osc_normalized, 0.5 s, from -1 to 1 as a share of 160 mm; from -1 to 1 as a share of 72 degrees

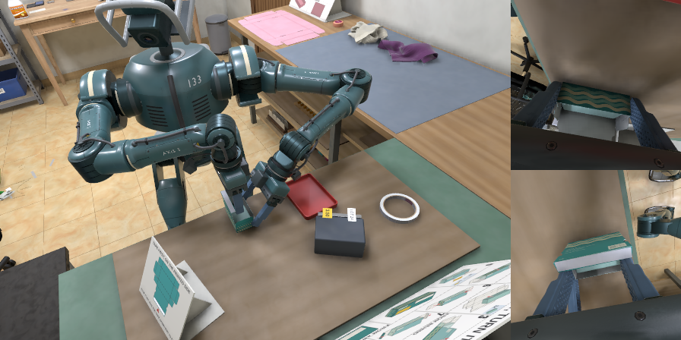R 416 103 84, 0 0 -100, -98 -20 0, 58. L 408 138 28, 15 -65 -75, 98 21 1, 85. Base. Camera 1005 97 693, -74 9 -66, 20 98 -9

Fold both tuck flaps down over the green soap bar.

[-0.015, 0.056, -0.001, 0.000, 0.000, 0.000, -0.06, 0.000, 0.000, 0.000, 0.000, 0.000, 0.000, -0.38, 0.000, 0.000, 0.000]
